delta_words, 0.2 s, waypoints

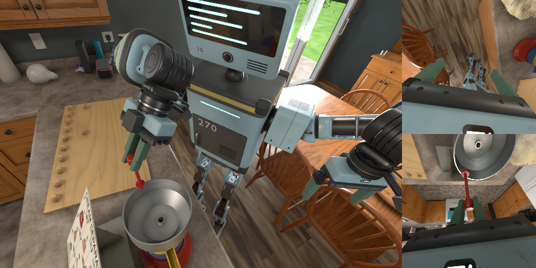R -129 330 252, -37 83 -42, 73 -1 -68, 20. L 345 409 227, 0 100 0, -100 0 7, 110. Base. Camera 797, 4 69 72, 100 -6 0

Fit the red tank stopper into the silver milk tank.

R right 41 down 13 near 27 ccw 4 close 8 L right 0 tipaway 0 B500500500
